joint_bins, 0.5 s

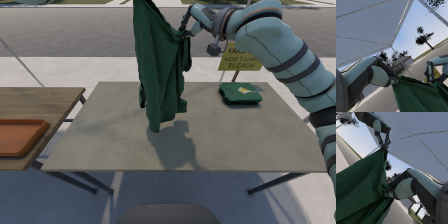R joints 75 52 -33 109 63 -53 51, 568 -44 472, 57 49 -66, 50 43 75, 0, tips 13 31 105, 18 41 105, 3 40 105. L joints 157 69 -135 107 138 13 4, 546 74 563, 52 -60 -61, -57 28 -77, 0, tips 11 -34 105, 18 -41 105, 3 -42 106. Torso joints 260. Base. Head 0 41. Camera 133 0 586, 67 0 -74, 0 -100 0

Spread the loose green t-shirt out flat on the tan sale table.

128 128 128 128 128 128 128 0 128 128 128 128 128 128 128 128 128 128 128 128 128 128 129 128 0 128 128 128 128 128 128 128 128 128 128 128 128 128 128 128
